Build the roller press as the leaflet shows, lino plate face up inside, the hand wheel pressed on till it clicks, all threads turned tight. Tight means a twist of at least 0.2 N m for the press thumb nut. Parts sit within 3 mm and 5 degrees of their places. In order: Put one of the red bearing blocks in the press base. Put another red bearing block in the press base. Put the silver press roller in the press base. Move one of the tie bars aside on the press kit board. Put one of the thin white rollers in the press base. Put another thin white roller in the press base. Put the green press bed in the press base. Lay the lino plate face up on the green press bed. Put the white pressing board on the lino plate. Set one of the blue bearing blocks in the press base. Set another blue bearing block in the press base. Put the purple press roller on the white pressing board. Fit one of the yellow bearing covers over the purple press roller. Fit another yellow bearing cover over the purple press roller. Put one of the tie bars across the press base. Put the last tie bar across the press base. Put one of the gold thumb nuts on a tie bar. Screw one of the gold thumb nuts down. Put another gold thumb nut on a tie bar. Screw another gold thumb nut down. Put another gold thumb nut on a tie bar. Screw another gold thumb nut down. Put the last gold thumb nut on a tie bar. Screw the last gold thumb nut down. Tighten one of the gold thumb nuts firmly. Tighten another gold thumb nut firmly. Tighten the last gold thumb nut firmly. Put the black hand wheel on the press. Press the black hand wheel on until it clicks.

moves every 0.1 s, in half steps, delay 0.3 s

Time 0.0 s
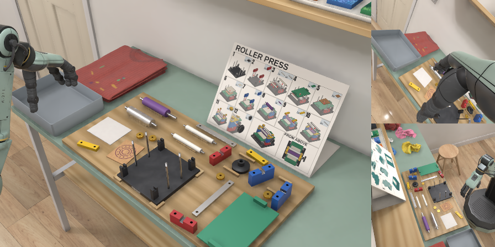C539 R398663500500600500539500592115t519487648i527625649m505626650r484626645e371675423

hold
B500500497
B502500490
B504500480
R502500500 B505500470
B506500461
R502500498 B508500453
B509500447
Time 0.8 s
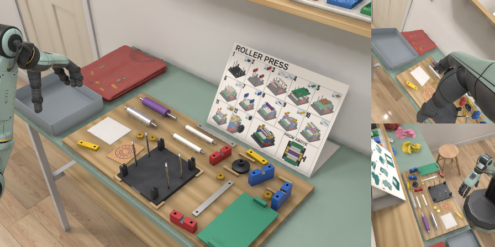C539 R404663499500600500543500590115t519487648i527625649m505626650r484626645e372675424

B510499442
R502500500 B511499438
B511499437
B511499437
B511499439
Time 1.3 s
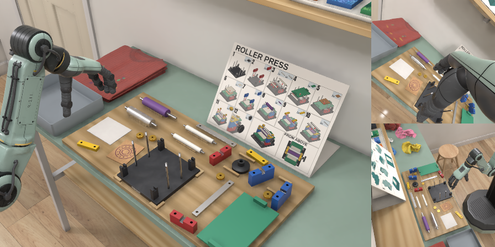C539 R432663489500600500561500579115t519487648i527625649m505626650r484626645e385675423

B510499441
B509499445
B508500451
B507500459
B506500467
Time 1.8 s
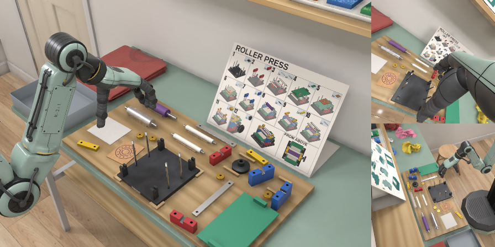C539 R457663473500600500578500563115t519487648i527625649m505626650r484626645e396675419

R498500502 B505500476
B503500485
R498500502
hold
hold
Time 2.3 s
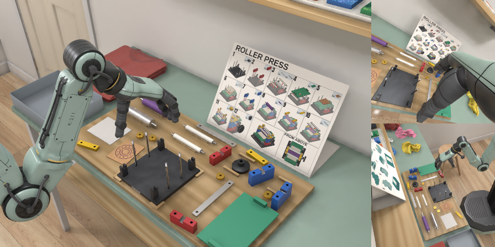C539 R468663464500600500584500554115t519487648i527625649m505626650r484626645e401675416

hold
hold
hold
hold
Ri501500500m501500500r500485501
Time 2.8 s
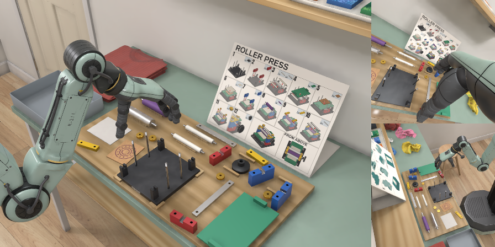C539 R468663463500600500585500553115t519487648i527625649m505626650r484626645e402675416

Ri502500500m502500500r500454492
Ri503500500m502500500r502428461
Rm502500500r503442442
Rr503473450
Rr501495475
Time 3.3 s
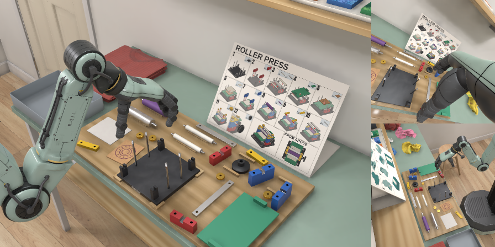C539 R468663463500600500585500553115t519487648i529625649m507626650r484591642e402675416

Rr500499492
Rt500501500i500498501m500499500r500500494
R503506503500504500500t500504501i500493501m500496500r500501496
R511512506502510500500t500507501i500490501m500492500
R517522514502516498500t500509501i500489500m500490500
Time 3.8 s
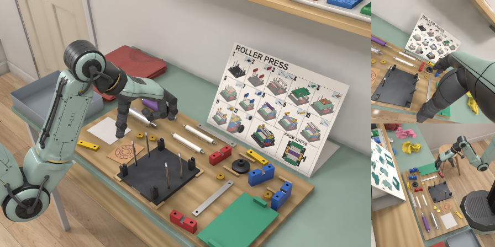C539 R468663463500600500585500553115t519487647i530625649m508626650r486547583e402675416

R524530519504522499500t500510500i500491499m500490500
R530538523504528499500t500510500i500490500m500490500
R534542524504532499500t500511500i500490500m500489500
R535544526505534497500t500511500i500490500m500489500
R537546528507534497500t500511500i500490500m500489500
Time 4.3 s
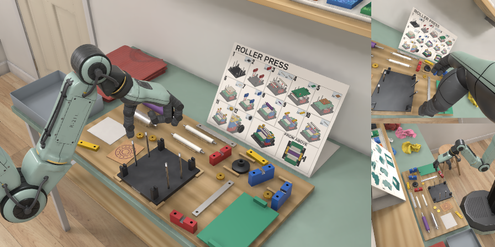C539 R473669467500600502591499541093t520499649i530609650m508613650r487548580e400675416

R537546526507534497500t500511500i501489500m500489500
R537546526505534497500t500510500i501489500m500489500
R535546528505534497500t500510500i500489500m500489500
R535546528507534497500t500509500i500494500m500489500
R537544528507534497500t500509500i500494500m500495500
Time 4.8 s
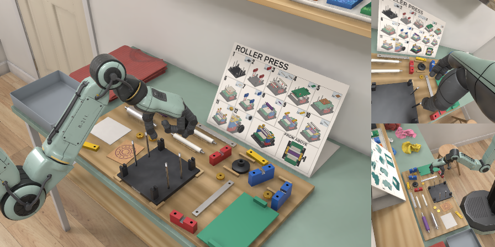C539 R483681474502600507599497510059t520516649i531592650m508595650r487548580e398675418

R537544526505534497500t500503500i500497500m500495500
R537544526505534497500t500503500
R537546528506534499500t500504499i500497499m500497499
R535546528506534499500t499500500i500499500m500499500
R535544528507534497500t499500500
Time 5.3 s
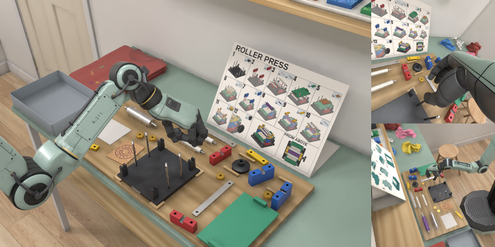C539 R494694482506599510597496477036t520528649i531582650m508583650r487548580e402673424

R535544528505534497500t500507498i499497499m500497499r500500498
R535544526504534499500t500502500i500501500m501500500r500499500
R537544526504534499500m500501500r500500501
R537542528507534497500t500497501r500500501
R533540525507530497500
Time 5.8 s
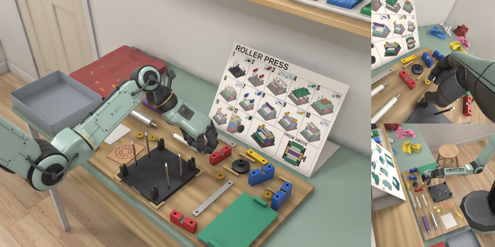C539 R504707489511599512585497447028t519533648i530579649m508580649r487549579e409668433

R528536522504526499500
R521526517502522498500
R516516514502516498500
R507510506502508500500
hold
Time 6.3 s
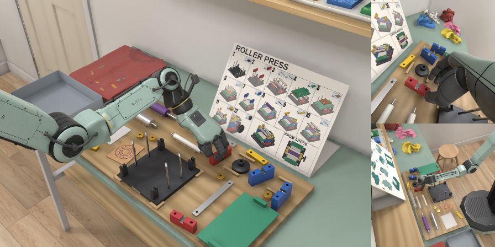C539 R513718496515598513566500425032t519531649i531582650m508582650r486548580e420659446

R500500500
hold
hold
R498512500
R498528502
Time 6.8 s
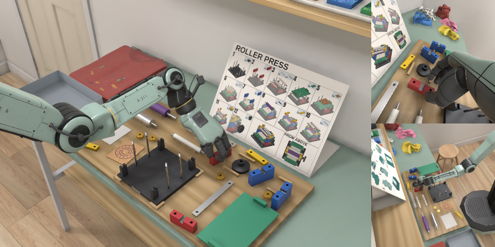C539 R515719497516598513562500421032t519531649i531582650m508582650r486548580e424654449

R498532502500498498500
R498526502
R498518500500500500500
hold
hold
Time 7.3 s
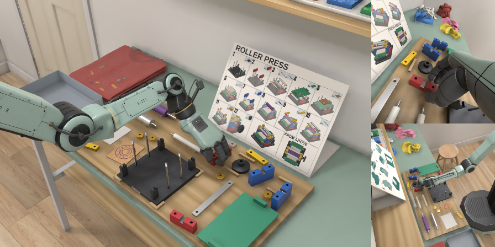C539 R514725497517598513563500422032t519531649i531582650m508582650r486548580e424654450

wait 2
Rt500503500i500497500m500498500
Rt500505500i500495500m500495500
Rt500505500i500495500
Rt500504500i500495500m500495500
Rt500504500i500495500m500495500
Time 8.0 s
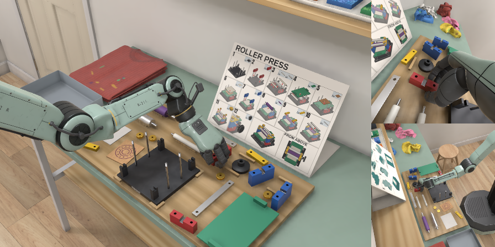C539 R514726497516598513562500422027t519533649i531579650m508580650r486548580e424654450

Ri500495500m500495500
Rt500504500i500499500m500495500
Rt501508498i499496499m500497499r500500499
Rt502522493i498490496m500492496r500500497
Rt504533486i497483493m499486492r500500496
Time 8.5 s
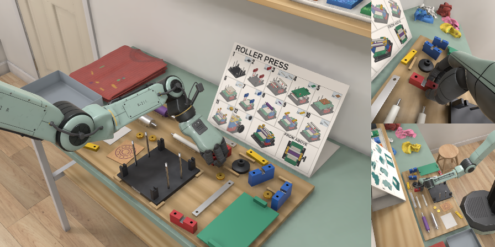C539 R514726497517598513562500422017t519537649i531573650m508573650r486548580e424654450

Rt504533486m499485492
Rt504533486i497482493m499484492r500500496
R500494500
R500480500r500500497
R500464500r500501497
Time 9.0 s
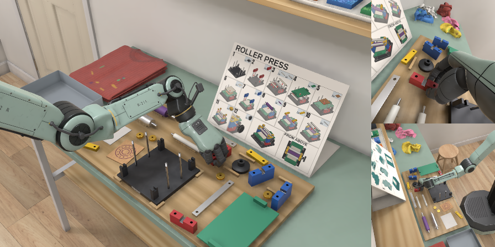C539 R514727498516598513562500422014t520540648i530573650m508573649r487548576e424654450

R500440500
R498424498r500501497
R491414492
R481414484500498500500r500501497
R465430472500496500500
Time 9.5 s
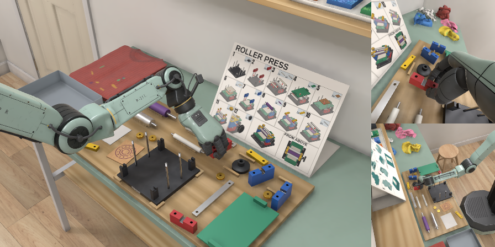C539 R514716498517598513562500422014t520540648i530573650m508573649r486549571e423655449

R451448461500494500500
R441462451498494500500i498482494r500501499
R432470443498494502500
R427476438500492502500
R427478438500492500500
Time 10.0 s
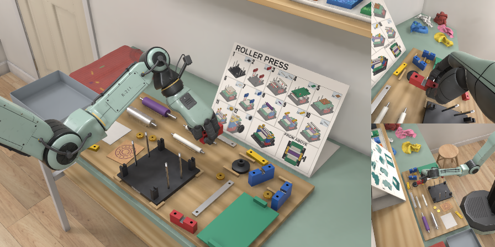C539 R504696489517598514566500425014t520540648i530573650m508573649r486551567e414664440

R429480440500494500500
R430482442500494502500
R446496456498494502500
R465512470
R484514486
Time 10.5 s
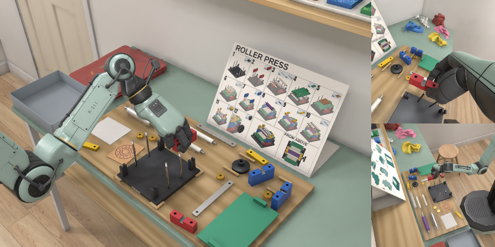C539 R486691474516597516570500429013t520540648i531572650m508573649r486551567e402672428

hold
R500500500
hold
R498500498
R498506498502500498500
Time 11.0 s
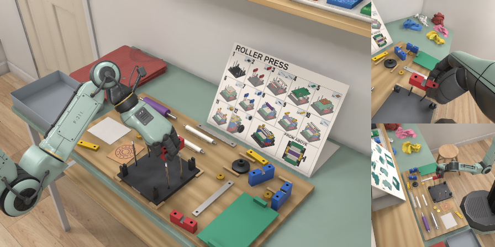C539 R479692469515598515572500430013t520540648i531572650m508573649r486551567e395675421

R498514498503500495500
R498520498503500495500
R498522498
R498520498
R500516500
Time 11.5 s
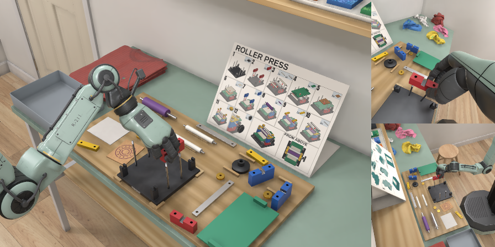C539 R479694469517597516571499430013t520540648i531572650m508573649r486551567e393676419

R500514502
R500514500
R500514500
R500512500
R500508500
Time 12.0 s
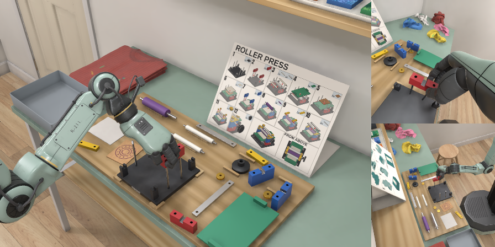C539 R479699469518597517571499430013t520540648i531572650m508573649r486551567e391676417

hold
hold
hold
R500516500
R500536500
R500546500
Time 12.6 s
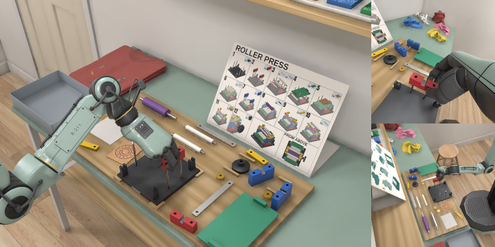C539 R479702469518597517571499430013t520540648i531572650m508573649r486551567e391677416

R500546500
R498546500
R498546500
R500542500
R500538500
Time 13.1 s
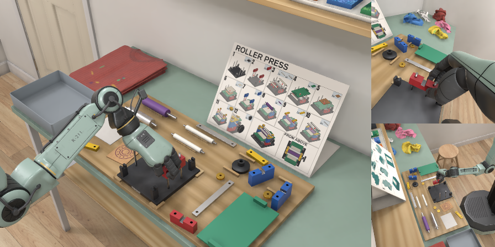C539 R479711469518597517571499430013t520540648i531572650m508573649r486551567e389677414

R500528498
R500518500
R500508500
hold
hold
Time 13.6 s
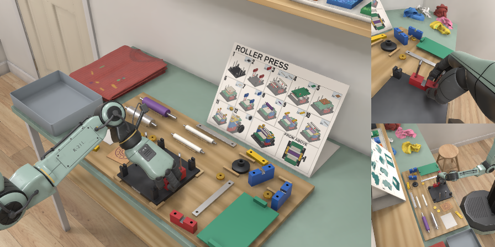C539 R479722469518597517571499430013t520540648i531572650m508573649r486551567e388677413

R500502500t502517495i498491497m499492497
Rt501500500i500499500m500499500
Rt500499500i500501500m500501500
R500500500
R500482500t500500499i500501500m500501500
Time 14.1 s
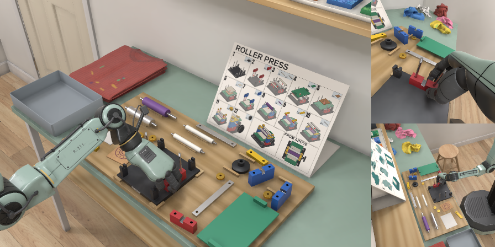C539 R479723469518597517571499430014t520539648i531573650m508573649r486551567e388677413

R500458500i500501500m500501500
R500432500t500496500i500505500m500505500r500500501
R500414500t500493501i500508500m500508500r500498506
R501400496498496500500m500506500r500497508
R504402493496488501500i500503499r500497508
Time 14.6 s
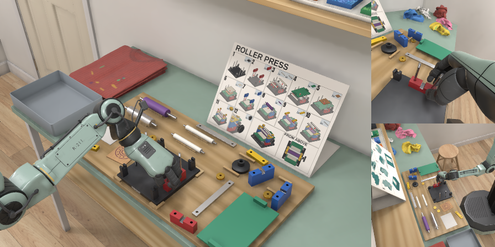C539 R479715469518597517571499430020t520537648i531576650m508576650r486551567e388677413

R510436482492472500500r500499506
R516478471486456499500r500500504
R518508463484450499500r500501503
R516522463486450499500
R516530464486450497500r500500501
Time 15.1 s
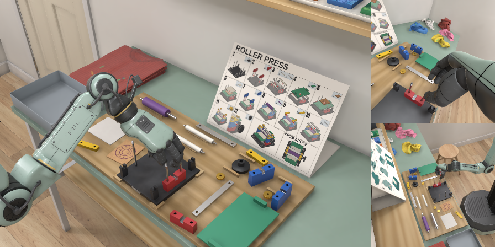C539 R480695466516598515581496442032t520530649i531582650m508582650r487548577e391677415

R516530464486448497500
R516530464486448499500
R516530463486448497500
R516530464486450497500
R515530466488452499500
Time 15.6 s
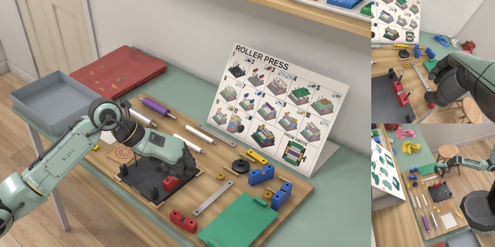C539 R485702456510599507599491488032t520530649i531582649m508582650r486548580e383678405

R515530466488452499500
R515528466486452497500
R513528466486452497500
R515528466488452498500
R515528466488452499500
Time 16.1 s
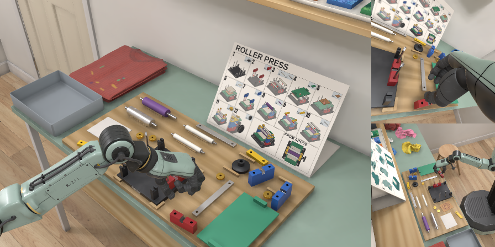C539 R489710446509600499593492536032t520530649i531582649m508582650r486548580e379678402

R513528466486452499500
R512524472488458499500
R508516479492470500500
R505508487494484501500
hold
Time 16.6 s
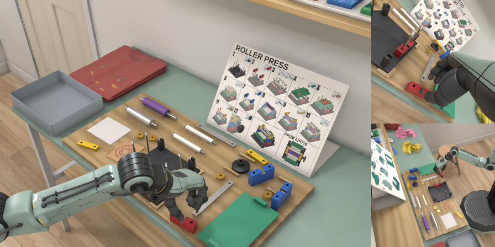C539 R493717436513599492567497574032t520530649i531582649m508582650r486548580e385678403

hold
R500518502500500500500
R500536500
R498538500
R498528500
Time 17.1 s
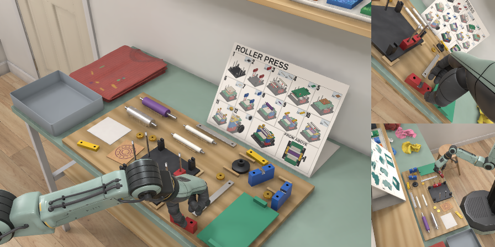C539 R494719434514599490559500581032t520530649i531582649m508582650r486548580e388678403

R500514500
hold
hold
hold
Rt500505500i499498501m500497500
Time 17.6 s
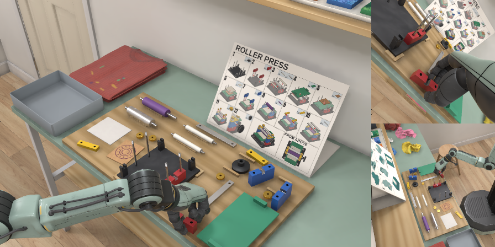C539 R494727434514599490559500581032t520530649i531582649m508582650r486548580e387678403

Rt500506500i499497501m500495500
Rt500506500i500496500
Rt500505500i500494500m500495500
Rt499505500i500494500m500495500
Rt499505500i500494500m500495500
Rt500500499i500493500m499500500
Rt501513496i499493498m499494498r500500498
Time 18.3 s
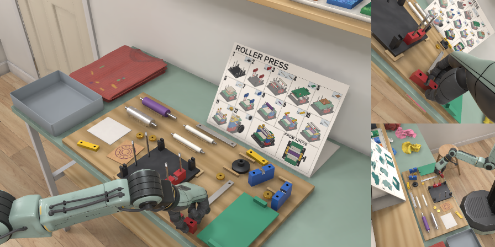C539 R494726434514599490559500581021t520537649i531577650m508577650r486548580e387678403

Rt503527490i498488495m499488494r500500496
Rt505537485i497485493m499484492
Ri497484493r500500496
Ri497483494m499484493r500500497
R500490500r500500497
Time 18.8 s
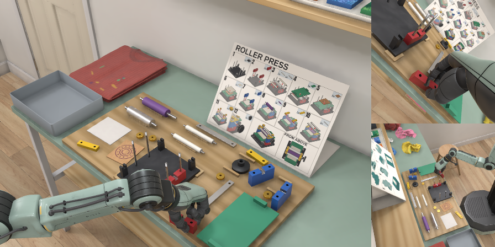C539 R494727434514599490559500581014t519540648i531573650m508573650r487548577e387678403

R500474500r500501497
R500454502
R497432503500498500500t504534486i498482493r500501497
R493418515500490500500
R485416532500480500500i497482493r500501497
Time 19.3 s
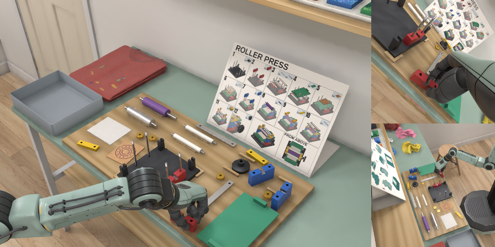C539 R494723434514599490559500581014t520540648i530573650m507573650r486549572e388678403

R475426552500468500500
R465444570500458502500
R458460581500452502500r500501499
R458466583500448502500
R458468583502448502500
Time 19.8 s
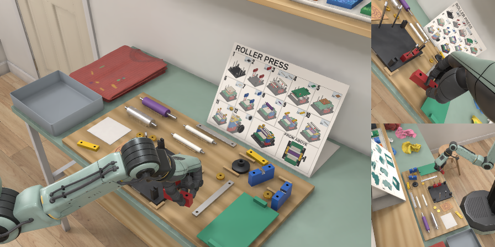C539 R490704441516598492547500588014t520540648i531573650m507573650r486550568e392678404

R460468584502448502500
R460468584502448502500
R460468584502450502500
R458468583502450502500
R457468585502448502500
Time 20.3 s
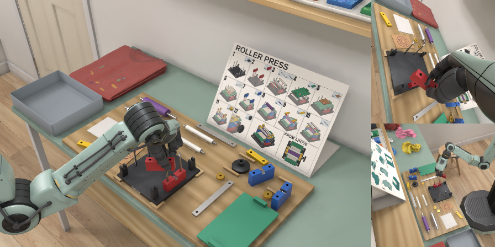C539 R479694463518598499501501600014t520540648i530573650m507573650r486551567e401676409

R459468585502448502500
R460468584500448502500
R461486580500452502500
R464516572502458502500
R475536552502468502500
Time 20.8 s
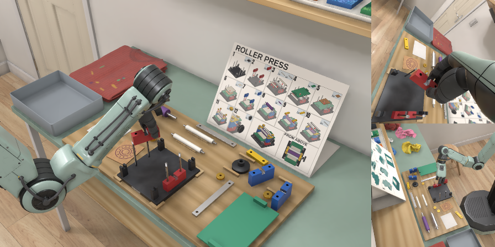C539 R468686486516598507455501589014t520540648i530573650m507573650r486551567e412671421

R486542526502484500500
R496532507502494500500
hold
R500502498
hold
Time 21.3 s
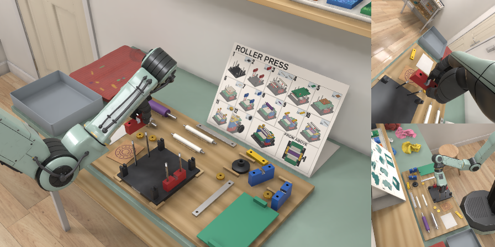C539 R461690503512599511429501570014t520540648i530573650m507573650r486551567e416667431

Rt503533486
R500504500
R501514496498500502500
R501520494497500503500
R502520498
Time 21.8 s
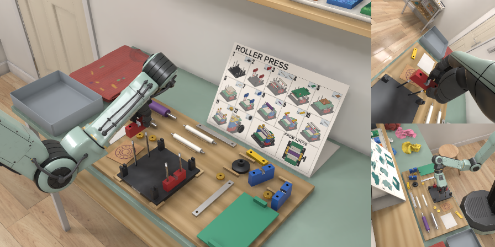C539 R461692502512599512428500569014t520540648i530573650m507573650r486551567e416667430

R500518500
R498516500
R500514500
R500514500
R500514498
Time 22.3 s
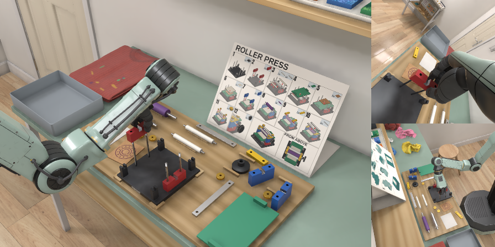C539 R461697502510599511428500569014t519540648i530573650m507573650r486551567e416667430

R500514498
R500510500
hold
hold
hold
